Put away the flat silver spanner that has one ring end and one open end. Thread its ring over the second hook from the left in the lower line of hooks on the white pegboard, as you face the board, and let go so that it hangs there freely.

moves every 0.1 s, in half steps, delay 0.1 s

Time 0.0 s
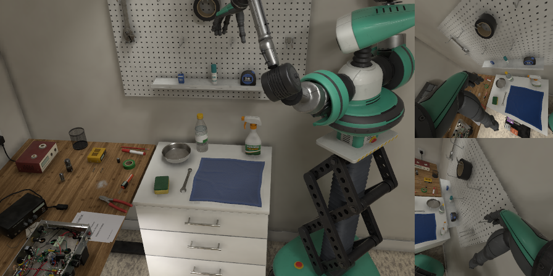C533 R590599659500600500443500582096t515488623i521606624m504606625r487607622l472604602e668605655 L515625605501600500558500419096t515512623i521394624m504394625r487393622l472396602e546633525

hold
Lm500502500
Li498500500m500519499r500511501l500502501
Li496500500m500544485r500542494l502524507
Li495500500m502555462r502564467l506554496
Lm502542456r503552448l507561468
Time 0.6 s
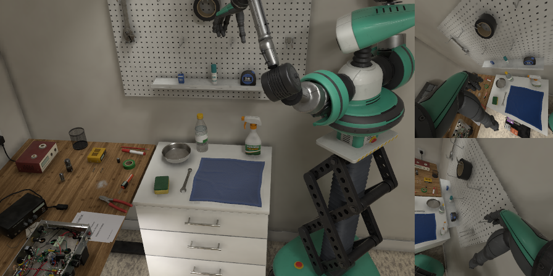C533 R590600659500600500443500582096t515488623i521606624m504606625r487607622l472604602e668605655 L515625605501600500558500419081t515512623i517394624m504438610r488436614l474422609e546633525

Li498500500m502518468l504538454
Ll502512463
Lm500501494l500500483
Li500501500m500500496r500499495
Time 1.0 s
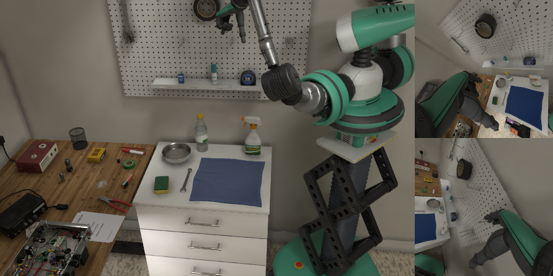C533 R590600659500600500443500582096t515488623i521606624m504606625r487607622l472604602e668605655 L515625605501600500558500419072t515512623i516395624m506456578r490461571l479461563e546633525

L498508501t500494501i500506501l500500498
L494520500500496500500t500489501i500511501
L485538500500494500500t500488501i499515498
L478558498500490500500t500489499i499514492
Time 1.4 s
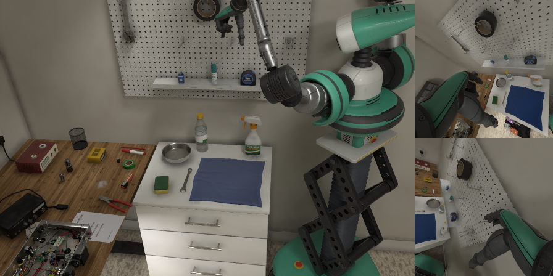C533 R590600659500600500443500582096t515488623i521606624m504606625r487607622l472604602e668605656 L514628605500600500560500420059t515504624i516404625m506456575r490460567l478461560e545634525

L471576499500488500500t500489494i500513485
L467590498500486500500t500487485i501511485
L463598500500484500500t501489484i502510491e464580491
L464598502500484500500t501492488i502510497e476576488
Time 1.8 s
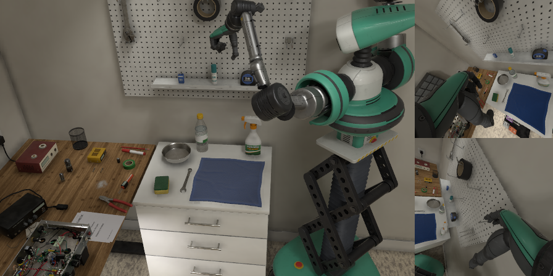C533 R590600659500600500442500582096t515488623i521606624m504606625r487607622l472604602e668605656 L507645605501600501567500426034t516488615i516422609m506456575r490460567l478461560e539647522

L467598503498484501500t501490494i501506499e499550481
L468598502498484501500t501490498i501505500e526518468
L468600500500484500500t499498499i500504499m500500499r500500499
L466600501500486500500t500495498i501510496m500500497r500500497l501499498
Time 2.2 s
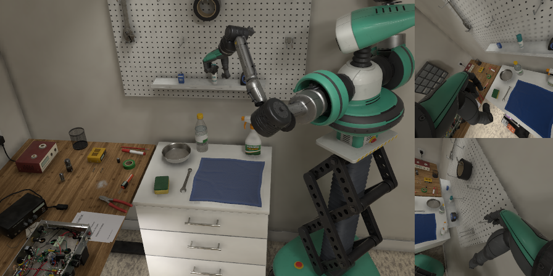C533 R590600659500600500443500582096t515488623i521606624m504606625r487607622l472604602e668605656 L499670606501600501576500435018t517477606i517431608m506456575r490460566l478461560e541658516

L465600504500486500500t500500501i500501500m500501500r500500499l501500500
L464600506500484500500t501498501m500500501r500500501
L464600508498484501500t500499500i500500501m500500501r500500501l500500501
L465600510498486501500t500498500i499499501r500500501
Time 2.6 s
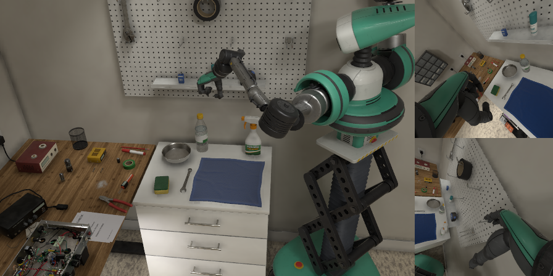C533 R590600659500600500443500582096t515488623i521606624m504606625r487607622l472604602e668605656 L493689607501600500582500443016t517475607i518433607m506457574r490460566l479461560e543656514

L464598513501486502500
L465598514501486502500
L466598516500486500500i500499500
L464598519500486500500
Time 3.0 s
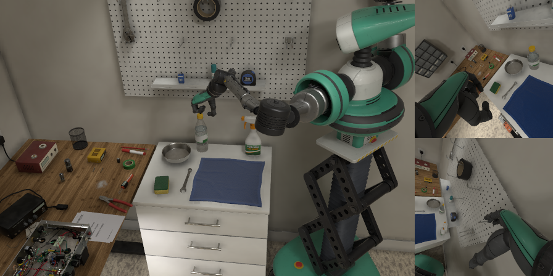C533 R590600659500600500443500582096t515488623i521606624m504606625r487607622l472604602e668605656 L485711609501600500587499451014t517474607i517433608m506456574r490460566l479461560e539657517

L463598521501486502500
L464598523501488502500
L465598525501488502500
L465596525499488503500
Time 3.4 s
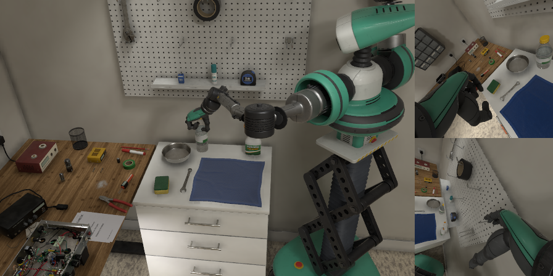C533 R590600659500600500443500582096t515488623i521606624m504606625r487607622l472604602e668605656 L478733614501600500591499459014t517474607i517432608m506456574r490460566l479461560e531664524

L466596527500488500500
L466598527500486500500
L464598528501486502500
L465598525501488502500
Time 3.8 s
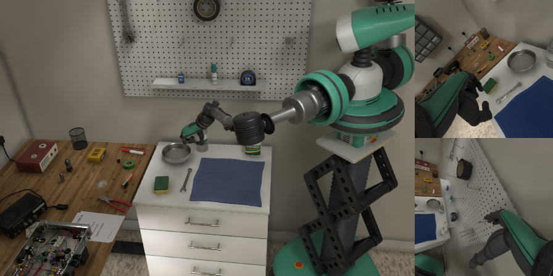C533 R590600659500600500443500582096t515488623i521606624m504606625r487607622l472604602e668605656 L471754620501600500595499468014t517474607i517432608m506456574r490460566l479461560e523677534

L467598524499488503500
L468598526499488503500
L466598527501488502500e495564562
L467598524500488500500
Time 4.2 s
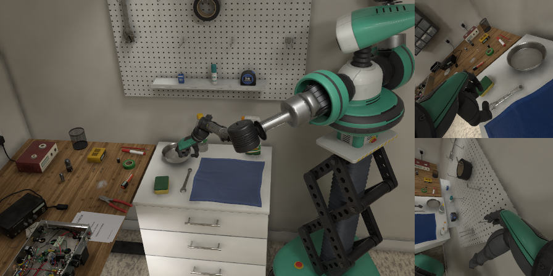C533 R590600659500600500443500582096t515488623i521606624m504606625r487607622l472604602e668605656 L463778626500600500597500476014t517474607i517432608m506456574r490460566l479461560e520695549

L472590520500490500500
L481584512501492502500
L489566505
L496546500
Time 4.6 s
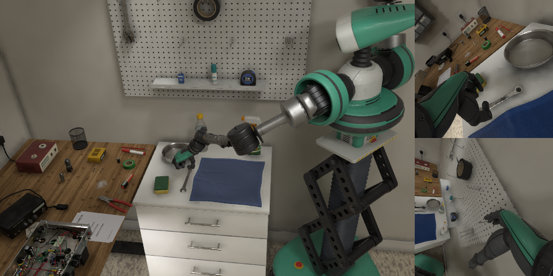C533 R590600659500600500443500582096t515488623i521606624m504606625r487607622l472604602e668605656 L459795630500600500598500481014t517474607i517432608m506456574r490460566l479461560e521705558

L499526498
hold
hold
hold
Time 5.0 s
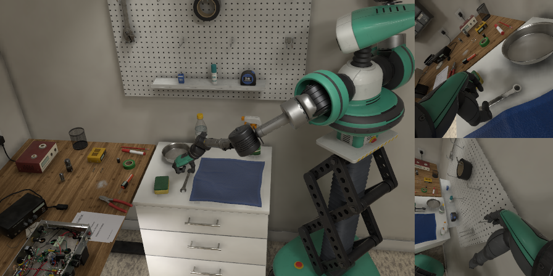C533 R590600659500600500443500582096t515488623i521606624m504606625r487607622l472604602e668605656 L459799630500600500598500481014t517474607i517432608m506456574r490460566l479461560e522708562

hold
L500512500
L500526500
L503542501
L503550501
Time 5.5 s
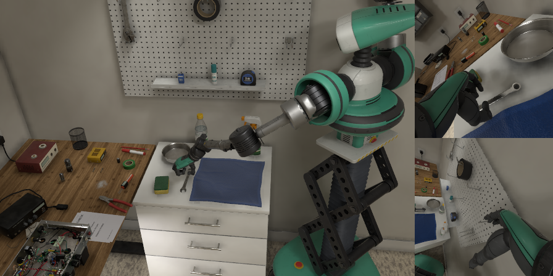C533 R590600659500600500443500582096t515488623i521606624m504606625r487607622l472604602e668605656 L459805630500600500598500482014t517474607i517432608m506456574r490460566l479461560e524711564

L503546501
L501534502
L501524502
L500518500
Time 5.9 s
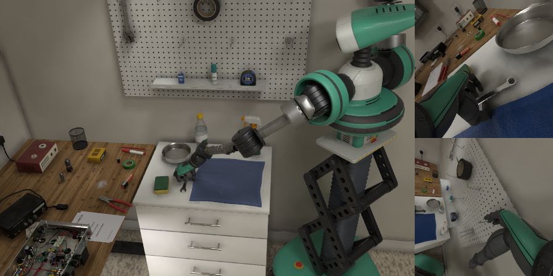C533 R590600659500600500443500582096t515488623i521606624m504606625r487607622l472604602e668605656 L459813630500600500598500481014t517474606i517433607m506456574r490460566l479461560e526716570

L502512499
Lm500500501
hold
Lt501501501
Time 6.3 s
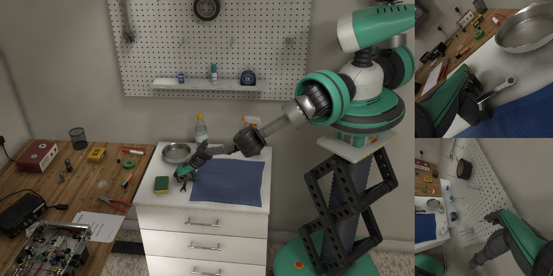C533 R591599659500600500443500582096t515488623i521606624m504606625r487607622l472604602e668605656 L459813630500600501598501482014t517473606i517433607m506456574r490460566l479461560e527716570

Lt501498501i500502501
L502508499t501495501i500504501
hold
Lt501496500i501504500
Li501505500
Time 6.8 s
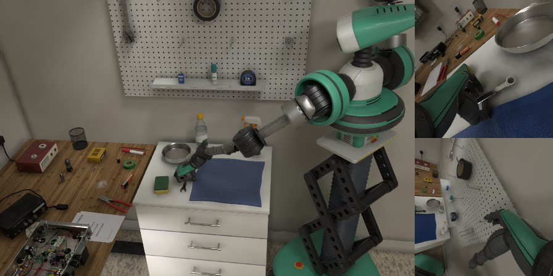C533 R591600659500600500443500582096t515488623i521606624m504606625r487607622l472604602e668605656 L459813630500600501598500481010t517471606i518435607m506457575r490460566l479461560e526716570

hold
Lt500497501i500504501
Li500504501
Lt500496500i500504501
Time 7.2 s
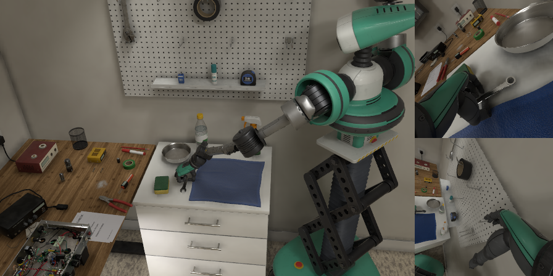C533 R591600659500600500443500582096t515488623i521606624m504606625r487607622l472604602e668605656 L459813630500600501598500481006t517469606i518440607m506457575r490460566l479461560e526716570

L501508497t500496500i500505500
Lt501500500i500505500
Lt501499499i500502499m500500499r500500499l500500499
Lt501496498i501504498m500500497r500500497l500500497
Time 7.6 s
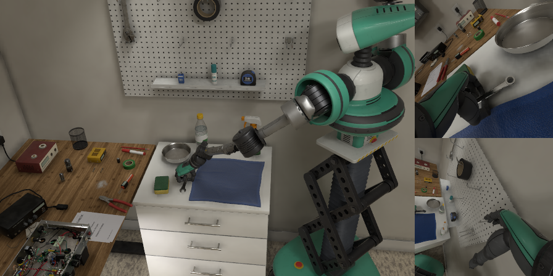C533 R591600659500600500443500582096t515488623i521606624m504606625r487607622l472604602e668605656 L459813630499600501598501482003t517468607i518443608m506457575r490460566l479461560e526716570

hold
L504506498m500500497r500500497
L504498498m500500497r500500497l501499498
L502490499
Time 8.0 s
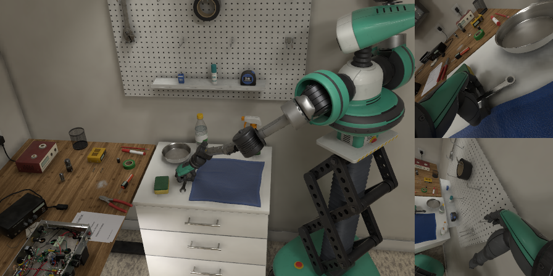C533 R591600659500600500443500582096t515488623i521606624m504606625r487607622l472604602e668605656 L459813630499600500598501481002t518466606i519443607m506456571r490460563l479461557e526716570

L499482498t500497499m500500497r500500497l501499498
L500476500m500500497r500500497l500500498
L502472499
L502470499m500500497r500499498l500500498e488478486
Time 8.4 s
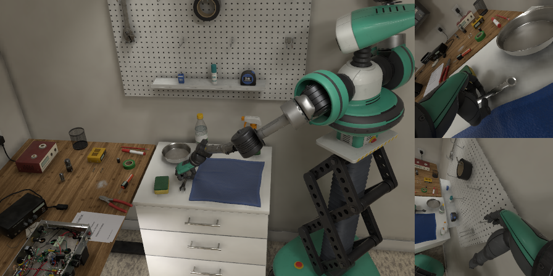C533 R590600659500600500443500582096t515488623i521606624m504606625r487607622l472604602e668605656 L459808630500600500598500482001t518466607i519444607m506456567r490460559l479460554e525713566

L500472500e488480487
L500474500
L500484500t500496498m500499499r499499499l500499499
hold
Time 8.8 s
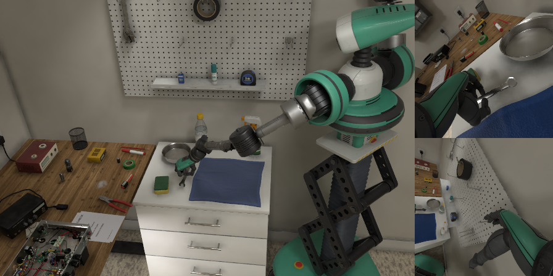C533 R590600659500600500443500582096t515488623i521606624m504606625r487607622l472604602e668605656 L459803630500600500598500482001t518466607i519444607m506456565r491459558l479460553e523710564

hold
hold
L501488502
L500472506503500497500
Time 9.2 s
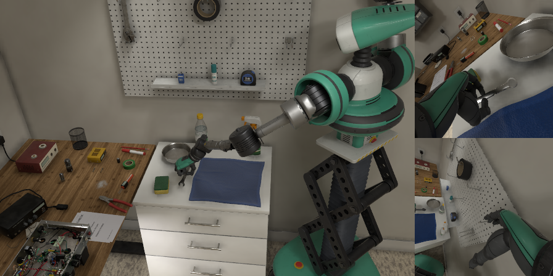C533 R590600659500600500443500582096t515488623i521606624m504606625r487607622l472604602e668605656 L459802630500600500598500482002t517466607i519444607m506455564r490458557l478459552e523710563

L498452512507500495500
L499436513507500495500
L501420517508500494500
L498406522512500493500
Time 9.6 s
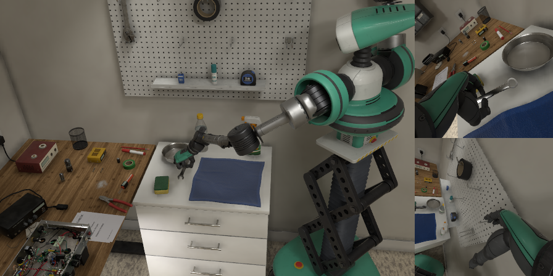C533 R590600659500600500443500582096t515488623i521606624m504606625r487607622l472604602e668605656 L459789633503600506598498482002t517466607i519444607m506455564r490458557l478459552e521704559

L498402522512500493500
L498402522512500493500
L498400522512502493500
L498402522511500491500e491464489
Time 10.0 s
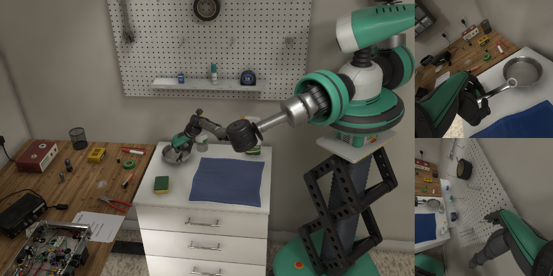C533 R590600659500600500443500582096t515488623i521606624m504606625r487607622l472604602e668605656 L458771638508599514598495482002t517466607i519444607m506455564r490458557l478459552e519698555

L498402522511500491500
L498402522512500493500
L498400522512500493500
L499402524514500492500
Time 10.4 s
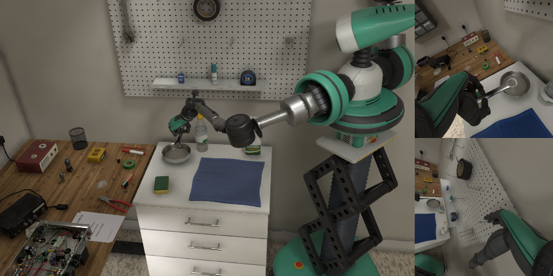C533 R590600659500600500443500582096t515488623i521606624m504606625r487607622l472604602e668605655 L458749643513596523598491481002t517466607i519444607m506455564r490458557l478459552e518691553

L499402524514500492500
L498402522512500493500
L498402522511500491500
L498402522511500491500
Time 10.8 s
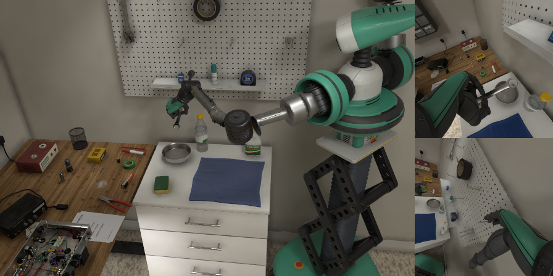C533 R590600659500600500443500582096t515488623i521606624m504606625r487607622l472604602e668605655 L458725650519592533597487480002t517466607i519444607m506455564r490458557l478459552e516687555

L498402522512500493500e493482525
L498402522512500493500e494478526
L498402522512500493500
L500402522512500493500
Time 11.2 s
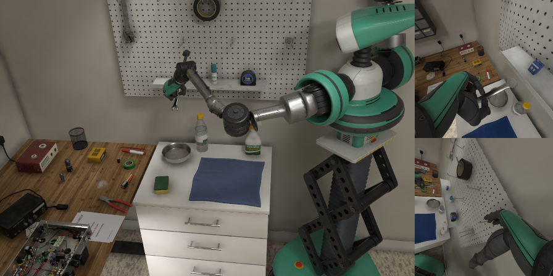C533 R590600659500600500442500582096t515488623i521606624m504606625r487607622l472604602e668605656 L457706654524588541596484479002t517466607i519444607m506455564r490458557l478459552e515684559

L499404524512500493500
L498404527512500493500
L499406530511500495500
L502410536511498495500
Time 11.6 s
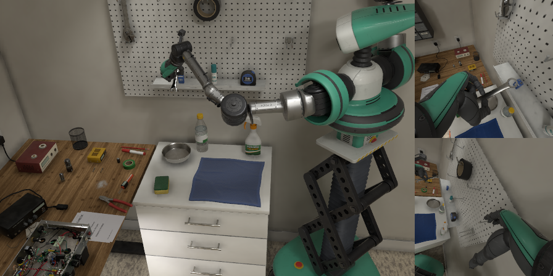C533 R590600659500600500443500582096t515488623i521606624m504606625r487607622l472604602e668605656 L457684660528583548595480477002t517466607i519444607m506455564r490458557l478459552e514679569

L505428543508498494500
L508450546506500498500
L508472540
L503488529
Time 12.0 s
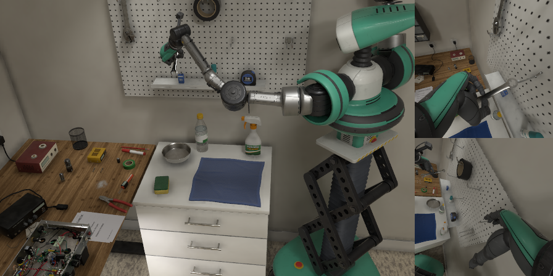C533 R590600659500600500443500582096t515488623i521606624m504606625r487607622l472604602e668605656 L459670671531579553595479477002t517466607i519444607m506455564r490458557l478459552e515671583

L502496514
hold
L500498500
hold
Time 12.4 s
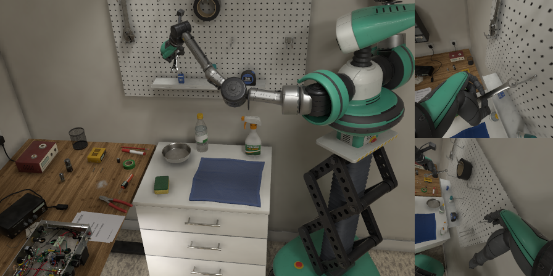C533 R590600659500600500443500582096t515488623i521606624m504606625r487607622l472604602e668605656 L459670673530579553595479477002t517466607i519444607m506455564r490458557l478459552e515670585

L501500502
L502506506498498496500
L502514510498496494500
L500516511
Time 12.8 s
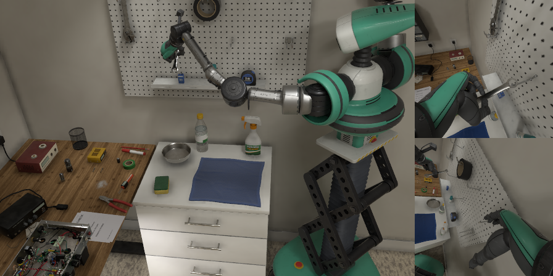C533 R590600659500600500443500582096t515488623i521606624m504606625r487607622l472604602e668605656 L459671674531579553595477478002t517466607i519444607m506455564r490458557l478459552e516670586

L502518510499498498500t502496497i500502500r500499500
L502518510501498497500
L503518512506500498500
L503518512513500499500e494518481
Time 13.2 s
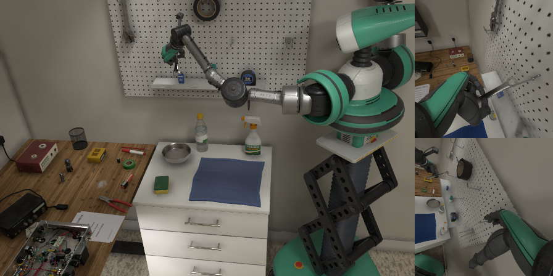C533 R590600659500600500443500582096t515488623i521606624m504606625r487607622l472604602e668605656 L459675676532578553595476479002t518466607i519444608m506455564r490458557l478459552e516672587

L502518510514500498500
L501518508516500498500
L502516510518500497500
L503518512520500496500
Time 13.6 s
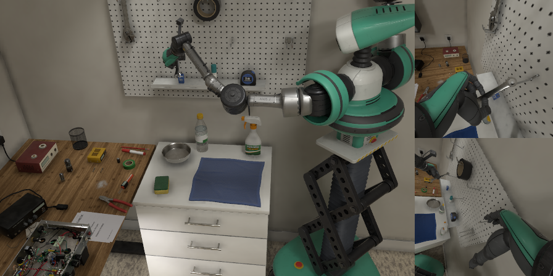C533 R590600659500600500443500582096t515488623i521606624m504606625r487607622l472604602e668605655 L459679679533570563594477476002t519466606i519444608m506455564r490458557l478459552e515678582

L504518516522500495500
L504516516526500496500
L503516518526500496500
L503514518526500496500
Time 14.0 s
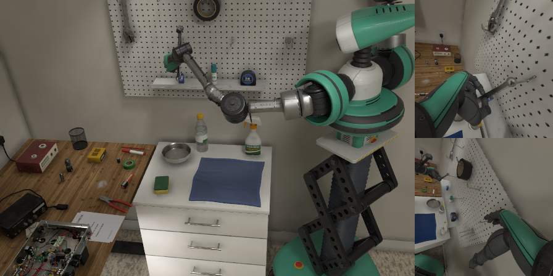C533 R590600659500600500443500582096t515488623i521606624m504606625r487607622l472604602e668605655 L460683683535556575594479472002t519466606i519443608m506455564r490458557l478459552e515685578

L503512518526500496500
L504510520526500496500t500496498i501504498
L504510520528500495500
L506508519528500495500
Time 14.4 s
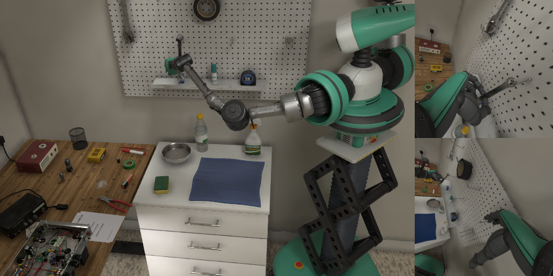C533 R590600659500600500443500582096t515488623i521606624m504606625r487607622l472604602e668605655 L461685687537541583593481468002t518466606i519444608m506455564r490458557l478459552e516690576

L504508520526500496500
L504508520526500496500
L504508520526500496500
L502506516524500495500
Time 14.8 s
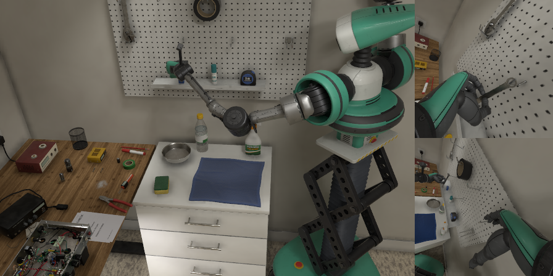C533 R590600659500600500443500582096t515488623i521606624m504606625r487607622l472604602e668605655 L462686692538520590592486465002t518466607i519444608m506455564r490458557l478459552e518698577

L502504514520500496500
L502504510514500498500
L503502507510500498500
hold
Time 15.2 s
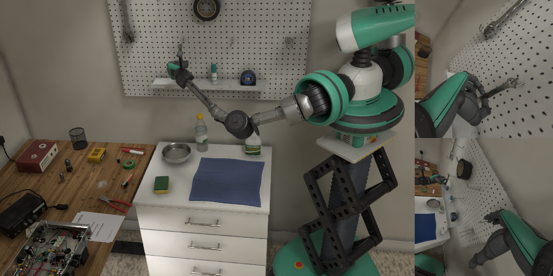C533 R590600659500600500443500582096t515488623i521606624m504606625r487607622l472604602e668605655 L462687695538509592592488463002t518466607i519444608m506455564r490458557l478459552e520702579

hold
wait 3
L503498501
hold
hold
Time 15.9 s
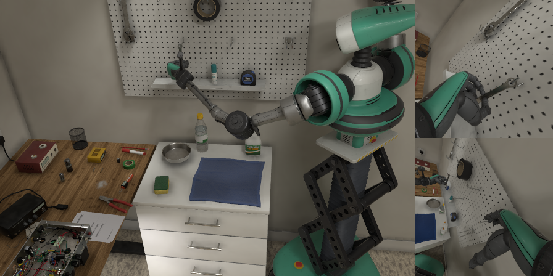C533 R590600659500600500443500582096t515488623i521606624m504606625r487607622l472604602e668605655 L462687695538508592592488463002t518466607i519444608m506455564r490458557l478459552e520703579

hold
Lt500498499i500502499
Lt499500500i500501500
Lt500501500i500499500
Lt500502500i500498500
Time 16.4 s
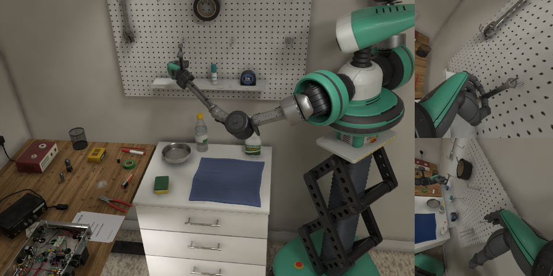C533 R590600659500600500443500582096t515488623i521606624m504606625r487607622l472604602e668605655 L463687695538508592592488463002t518467607i519444608m506455564r490458557l478459552e520703579

Lt501503500i500497500
Lt501503500i500496500
Lt500508501i499490500m500501505r500500503l501502502
Lt498508501i498489500m500501507r500500504l501502503
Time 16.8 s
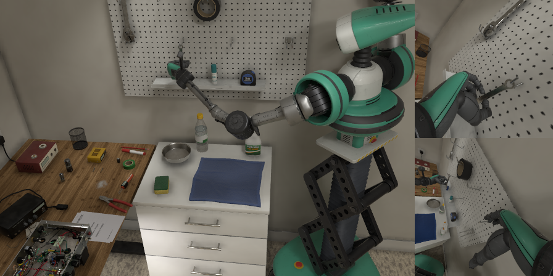C533 R590600659500600500443500582096t515488623i521606624m504606625r487607622l472604602e668605655 L463687695538508592592488463009t519471607i519438608m506456565r490458558l479459552e520703579

Lm500501507r500501503l500501506
Lt499502499m500500505r500500502l500501505
Lm500500503r500500502
Lr500500502l500500502
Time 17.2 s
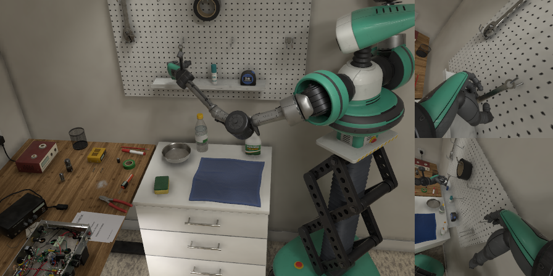C533 R590600659500600500443500582096t515488623i521606624m504606625r487607622l472604602e668605655 L463687695538508592592488463019t517477607i517430608m506457573r490458562l478461558e520703579

L500498494m500500501r500500502
L498498484r500500502
L496498469
L494498455r500501501l501500500
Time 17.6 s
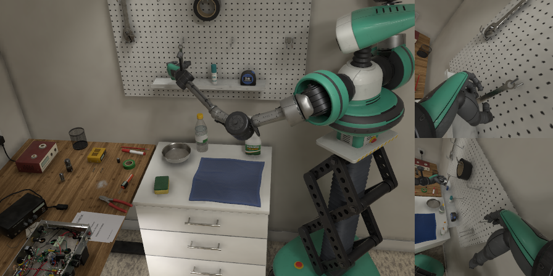C533 R590600659500600500443500582096t515488623i521606624m504606625r487607622l472604602e668605655 L462686693538508592592488463019t517477607i517430608m506457574r490458564l478461559e520703578

L489496437r500501501
L486492424
L487488415r500501501
L489488414e502490432
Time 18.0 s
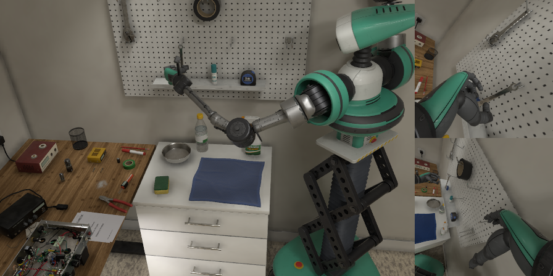C533 R590600659500600500443500582096t515488623i521606624m504606625r487607622l472604602e668605656 L460685678538508592592488463019t517477607i517430608m506457574r490459565l479461559e520703567

L488488423e505488439
L490490433e506490452
L492492449e505494465
L495494466e504496477
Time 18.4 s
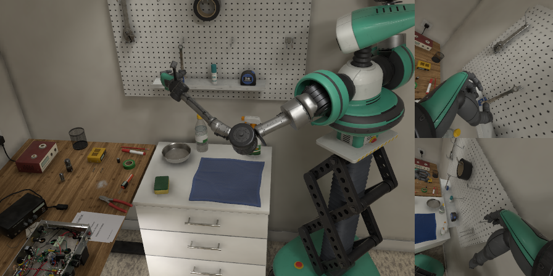C533 R590600659500600500443500582096t515488623i521606624m504606625r487607622l472604602e668605656 L457683661538508592592488463019t517477607i517430608m506457574r490460566l479461559e521701552

L497498482e502498488
L500498494e502500495
hold
L500500500
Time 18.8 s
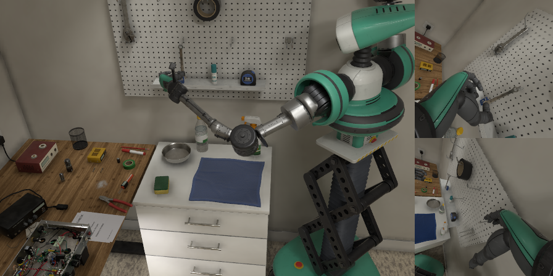C533 R590600659500600500443500582096t515488623i521606624m504606625r487607622l472604602e668605656 L456683658538508592592488463019t517477607i517430608m506457574r490460566l479461559e521701550

hold
hold
hold
hold
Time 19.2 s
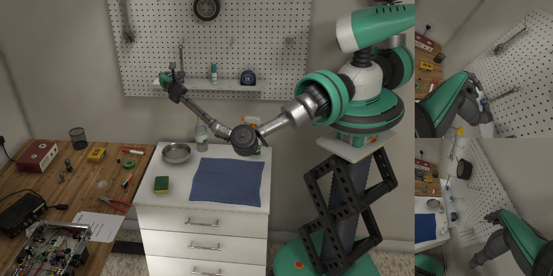C533 R590600659500600500443500582096t515488623i521606624m504606625r487607622l472604602e668605656 L456683658538508592592488463019t517477607i517430608m506457574r490460566l479461559e521701550

hold
hold
hold
hold
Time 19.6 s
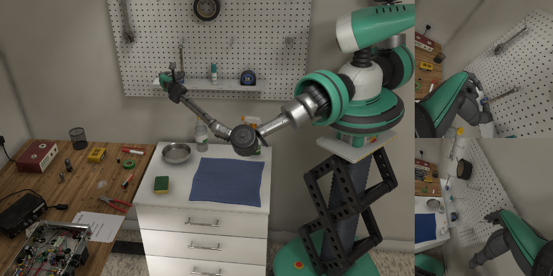C533 R590600659500600500443500582096t515488623i521606624m504606625r487607622l472604602e668605655 L456683658538508592592488463019t517477607i517430608m506457574r490460566l479461559e521701550

done
